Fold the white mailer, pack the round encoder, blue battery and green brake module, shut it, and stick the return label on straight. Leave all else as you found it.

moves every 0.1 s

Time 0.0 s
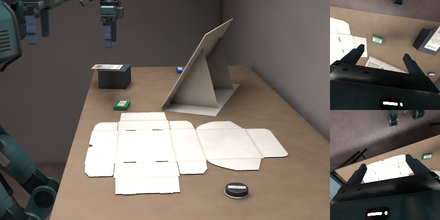C518 R418555565501600500503500600110e359509518 L455575648500600500504500600110e425530717

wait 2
R500499499
R500499497501501499500
R500498494501503498500
R500498492501504498500e491503497
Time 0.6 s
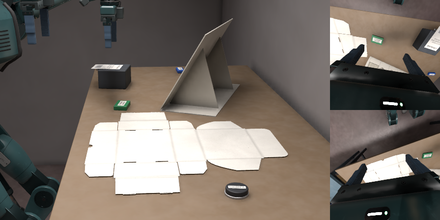C518 R418555563502600501505499600110e358510516 L455575648500600500504500600110e425530717

R500497490502504498500e489503497
R500496489503505497500e488505495
R500496487503506497500e487507494
R500497485504507497500e486510493
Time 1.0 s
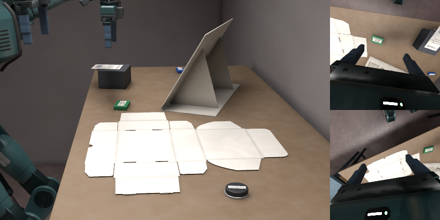C518 R418553558506600505513495599110e353513514 L455575648500600500504500600110e425530717

R500497484504507496500e485512492
R499496483505507496500e485514492
R499497483505507496500e485515492
R499499483506507496500e485518491
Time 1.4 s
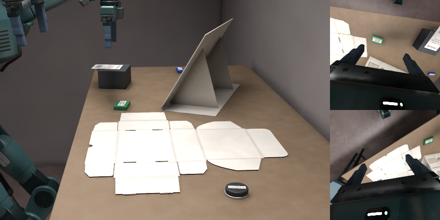C518 R417552552512599511522487597110e346519511 L455575648500600500504500600110e425530717

R500500483507507495500e486520491
R500501483507507495500e488522491
R501502485508507496500e490523491
R502503487508506496500e493525491
